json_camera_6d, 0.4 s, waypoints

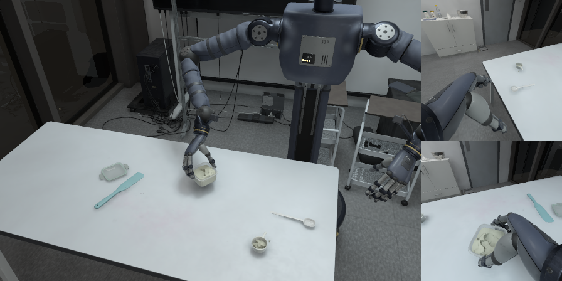R -29 114 1365, 38 92 4, -82 36 -44, 81, tips 15 -2 125, 21 96 126, 4 92 125, -13 91 122, -27 90 109. L 510 129 1134, -50 53 69, 39 -57 72, 96, tips 15 13 123, 21 -105 124, 4 -106 126, -13 -107 122, -28 -103 103. Camera 964, -4 -81 -59
{"right": {"position": [-0.029, 0.114, 1.365], "rotation": [0.423, -0.133, -0.896, -0.822, 0.361, -0.441], "gripper": 0.081, "thumb": [0.015, -0.002, 0.125], "index": [0.021, 0.096, 0.126], "middle": [0.004, 0.092, 0.125], "ring": [-0.013, 0.091, 0.122], "little": [-0.027, 0.090, 0.109]}, "left": {"position": [0.510, 0.129, 1.134], "rotation": [-0.771, -0.633, -0.077, 0.394, -0.567, 0.723], "gripper": 0.096, "thumb": [0.015, 0.013, 0.123], "index": [0.021, -0.105, 0.124], "middle": [0.004, -0.106, 0.126], "ring": [-0.013, -0.107, 0.122], "little": [-0.028, -0.103, 0.103]}}

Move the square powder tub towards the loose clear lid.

{"right": {"position": [-0.065, 0.121, 1.390], "rotation": [0.390, -0.120, -0.913, -0.849, 0.338, -0.407], "gripper": 0.067, "thumb": [0.015, 0.008, 0.126], "index": [0.020, 0.091, 0.127], "middle": [0.004, 0.089, 0.125], "ring": [-0.013, 0.089, 0.122], "little": [-0.028, 0.093, 0.108]}, "left": {"position": [0.510, 0.129, 1.134], "rotation": [-0.771, -0.633, -0.077, 0.393, -0.567, 0.723], "gripper": 0.096, "thumb": [0.015, 0.013, 0.123], "index": [0.021, -0.105, 0.125], "middle": [0.004, -0.106, 0.126], "ring": [-0.013, -0.106, 0.122], "little": [-0.028, -0.104, 0.102]}}
